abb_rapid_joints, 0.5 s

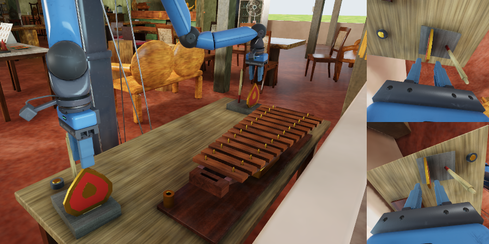R joints 28 9 95 0 -104 -110, 442 -407 182, 0 0 -100, -99 14 0, 34. L joints 45 18 83 -6 -94 42, 412 577 183, 1 15 -99, -100 4 0, 34. Torso joints 811. Base. Camera 953 -673 503, -58 71 -40, 78 63 1
T_ROB_R: MoveAbsJ [27.8,8.9,95.4,-0.1,-104.3,-109.9], vmax, fine, tool0;
T_ROB_R: g_MoveTo 34.3;
T_ROB_L: MoveAbsJ [44.8,18.0,82.6,-5.8,-94.4,42.4], vmax, fine, tool0;
T_ROB_L: g_MoveTo 34.2;
Set_torso [811.2];
Set_base [0.0,0.0,0.0];

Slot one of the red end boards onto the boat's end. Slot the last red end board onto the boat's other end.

T_ROB_R: MoveAbsJ [27.9,8.2,85.4,-0.1,-93.6,-110.0], vmax, fine, tool0;
T_ROB_L: MoveAbsJ [44.7,18.0,73.5,-5.8,-85.2,43.4], vmax, fine, tool0;
